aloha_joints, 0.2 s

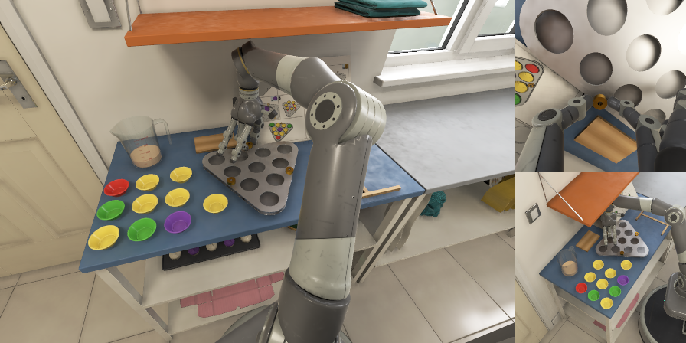R joints 55 37 54 74 -59 100 -146, 625 -223 809, 0 2 -100, -38 92 2, 24, tips 0 -25 176, 30 124 157, 0 23 178, -30 123 159. Torso joints 424. Base. Head -31 42. Camera 12 114 1299, 63 -38 -67, -52 -86 0
[0.952, 0.654, 0.940, 1.295, -1.033, 1.739, -2.554, 0.16, 0.000, -0.025, 0.176, 0.030, 0.124, 0.157, 0.000, 0.023, 0.178, -0.030, 0.123, 0.159, 0.424, 0.000, 0.000, 0.000, -0.542, 0.737]

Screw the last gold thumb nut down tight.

[0.913, 0.621, 0.861, 1.298, -0.965, 1.711, -2.330, 0.05, 0.000, -0.018, 0.174, 0.030, 0.117, 0.163, 0.000, 0.013, 0.175, -0.030, 0.118, 0.163, 0.422, 0.000, 0.000, 0.000, -0.540, 0.737]
